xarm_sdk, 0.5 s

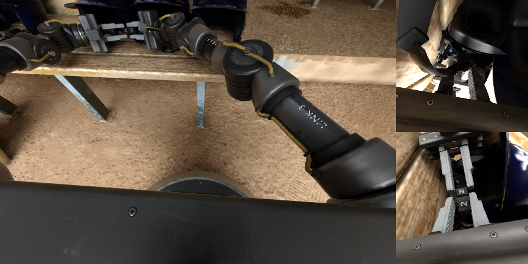R 720 300 55, 34 93 -18, 28 8 96, 26. L 710 335 57, 47 -88 -8, 30 7 95, 22. Head 4 59. Camera 118 5 323, 51 3 -86, 7 -100 0
right.set_servo_cartesian([719.6, 299.7, 54.7, 100.4, -13.6, 157.5])
right.set_gripper_position(201)
left.set_servo_cartesian([709.6, 335.3, 56.5, 94.8, 17.3, 29.6])
left.set_gripper_position(170)
head.move(3.8, 59.0)

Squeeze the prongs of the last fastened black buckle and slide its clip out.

right.set_servo_cartesian([715.9, 302.3, 56.8, 100.4, -13.5, 157.6])
left.set_servo_cartesian([706.9, 336.6, 57.6, 93.2, 17.5, 25.0])
left.set_gripper_position(0)
